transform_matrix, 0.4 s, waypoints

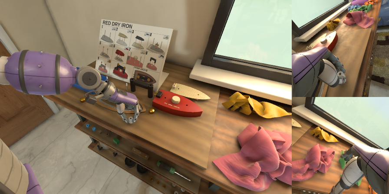R 462 -202 218, 0 0 -100, 100 0 0, 96, tips 15 -12 123, 21 106 124, 4 106 125, -13 107 122. L 377 308 37, -9 -19 -98, -85 53 -2, 9, tips 15 -34 125, 23 -56 125, 6 -60 126, -10 -43 56. Base. Head 41 43. Camera 175 54 455, 55 48 -68, 65 -76 0
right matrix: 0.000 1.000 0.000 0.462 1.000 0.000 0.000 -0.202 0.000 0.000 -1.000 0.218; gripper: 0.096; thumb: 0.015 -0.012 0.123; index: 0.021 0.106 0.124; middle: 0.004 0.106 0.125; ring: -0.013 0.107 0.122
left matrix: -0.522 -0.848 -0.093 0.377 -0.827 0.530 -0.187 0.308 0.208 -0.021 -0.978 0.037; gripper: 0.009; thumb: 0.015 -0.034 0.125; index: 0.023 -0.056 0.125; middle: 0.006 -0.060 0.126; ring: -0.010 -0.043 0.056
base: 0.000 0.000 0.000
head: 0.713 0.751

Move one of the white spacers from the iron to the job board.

right matrix: 0.000 1.000 -0.001 0.462 1.000 0.000 0.000 -0.202 0.000 -0.001 -1.000 0.218
left matrix: -0.524 -0.847 -0.087 0.377 -0.828 0.531 -0.180 0.308 0.199 -0.022 -0.980 0.032; gripper: 0.011; thumb: 0.015 -0.033 0.125; index: 0.023 -0.057 0.125; middle: 0.006 -0.061 0.126
head: 0.712 0.751
